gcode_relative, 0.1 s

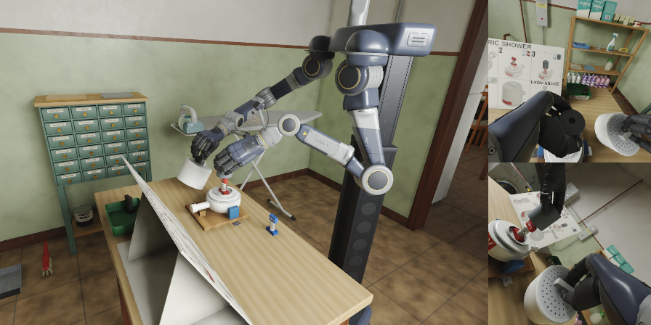R 552 29 133, 48 31 -82, 32 81 50, 9, tips 15 33 124, 21 56 126, 4 57 125, -12 50 122, -27 53 109. L 459 179 187, 48 -50 -72, -72 -69 0, 48, tips 15 -14 124, 21 -76 126, 4 -78 126, -12 -73 122, -27 -73 109. Base. Camera 450 1039 536, -6 -92 -38, -100 4 5

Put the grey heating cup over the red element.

T1 G91 G1 X0.0 Y0.0 Z0.0 A0.0 B0.0 C0.0 S0.0
T2 G91 G1 X0.0 Y0.0 Z0.0 A0.0 B0.0 C0.0 S33.2
